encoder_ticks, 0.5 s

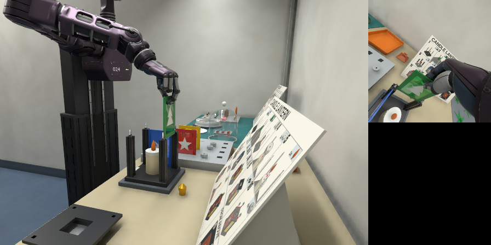R joints 109 61 -120 113 55 -43 59, 538 -219 216, 13 4 -99, 97 18 13, 0, tips 12 35 104, 20 43 105, 5 44 105, -9 36 47, -18 35 43. Torso joints 728. Base. Camera 920 -757 287, -51 83 -20, 85 53 2
3288,2747,677,3329,2672,1562,2722,0,12,35,104,20,43,105,5,44,105,-9,36,47,-18,35,43,728,0,0,2048

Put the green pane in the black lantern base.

3251,2744,680,3323,2627,1576,2748,0,18,58,93,16,28,99,4,32,98,-9,36,46,-18,35,43,728,0,0,2048
